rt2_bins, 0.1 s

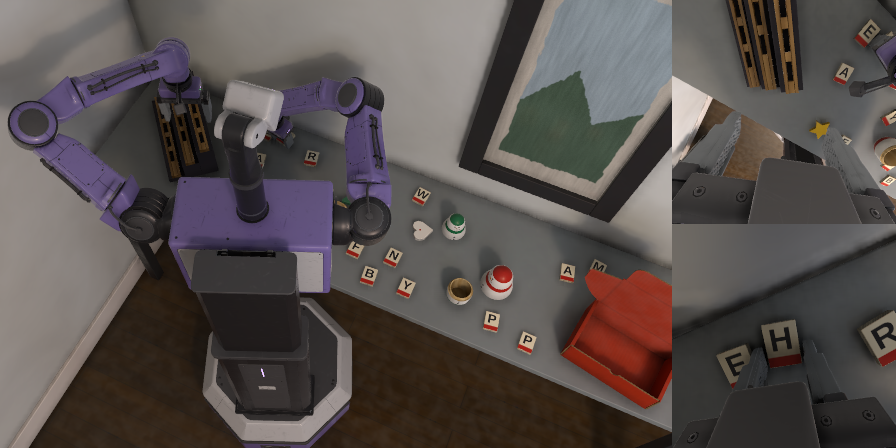R 523 -12 15, 20 -14 -97, -58 -82 0, 43. L 405 207 272, 0 0 -100, 0 -100 0, 94. Base. Camera -619 -165 1595, 48 -1 -88, 2 -100 2

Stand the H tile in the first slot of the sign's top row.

0 128 128 128 128 128 128 247 128 128 128 128 128 128 0 128 128 128
